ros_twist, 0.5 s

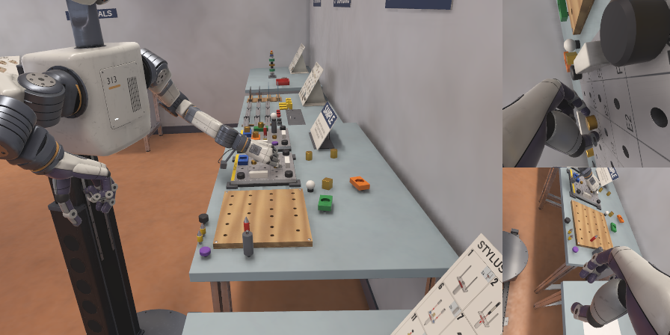R 295 -381 254, 0 1 -100, 26 97 0, 39, tips 15 20 124, 24 74 126, 6 74 125, -10 40 66, -22 39 59. L 424 445 21, 39 69 -61, -87 49 0, 16, tips 15 -26 124, 15 -69 126, 6 -44 66, -10 -42 58, -22 -41 53. Base. Camera 792 -872 589, -31 87 -39, 95 31 -5

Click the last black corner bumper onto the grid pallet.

right_twist: {linear: {x: 0.000, y: 0.000, z: 0.000}, angular: {x: 0.00, y: 0.00, z: 0.00}}
right_gripper: {position: 0.040}
right_thumb: {thumb_x: 0.000, thumb_y: 0.000, thumb_z: 0.000}
right_index: {index_x: 0.000, index_y: 0.000, index_z: 0.000}
right_middle: {middle_x: 0.000, middle_y: 0.000, middle_z: 0.000}
right_ring: {ring_x: 0.000, ring_y: 0.000, ring_z: 0.000}
right_little: {little_x: 0.000, little_y: 0.000, little_z: 0.000}
left_twist: {linear: {x: 0.000, y: 0.000, z: 0.063}, angular: {x: 0.00, y: 0.00, z: 0.00}}
left_gripper: {position: 0.017}
left_thumb: {thumb_x: 0.000, thumb_y: 0.000, thumb_z: 0.000}
left_index: {index_x: 0.000, index_y: 0.000, index_z: 0.000}
left_middle: {middle_x: 0.000, middle_y: 0.003, middle_z: 0.011}
left_ring: {ring_x: 0.000, ring_y: 0.005, ring_z: 0.010}
left_little: {little_x: -0.001, little_y: 0.001, little_z: 0.007}
cmd_vel: {linear: {x: 0.000, y: 0.000}, angular: {z: 0.000}}
